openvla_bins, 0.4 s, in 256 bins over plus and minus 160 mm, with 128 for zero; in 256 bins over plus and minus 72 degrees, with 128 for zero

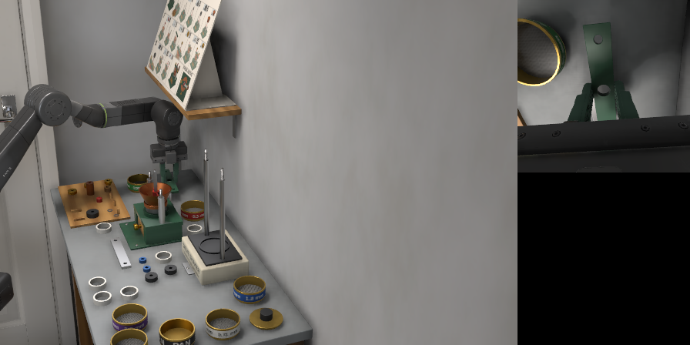R -288 21 2205, -4 89 46, 95 -11 29, 28. Base. Camera 989, 2 -91 -42

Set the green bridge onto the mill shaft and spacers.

88 112 75 134 126 129 0 128 128 128
